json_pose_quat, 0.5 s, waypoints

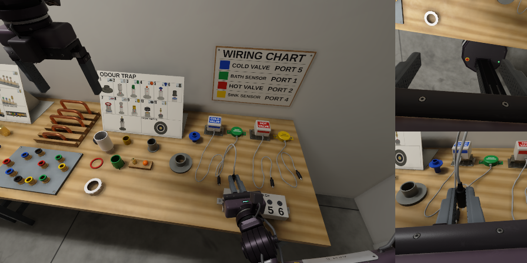R 426 -96 159, 94 17 -29, 17 -98 -1, 12. L 450 305 485, 0 0 -100, 0 -100 0, 110. Base. Camera 134 6 715, 67 4 -75, 7 -100 0
{"right": {"position": [0.426, -0.096, 0.159], "rotation": [0.056, -0.801, -0.067, -0.592], "gripper": 0.012}, "left": {"position": [0.450, 0.305, 0.485], "rotation": [0.000, 1.000, 0.000, -0.001], "gripper": 0.110}, "base": [0.000, 0.000, 0.000]}

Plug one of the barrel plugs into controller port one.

{"right": {"position": [0.409, -0.098, 0.079], "rotation": [0.062, -0.749, -0.073, -0.656], "gripper": 0.000}, "left": {"position": [0.449, 0.305, 0.486]}}
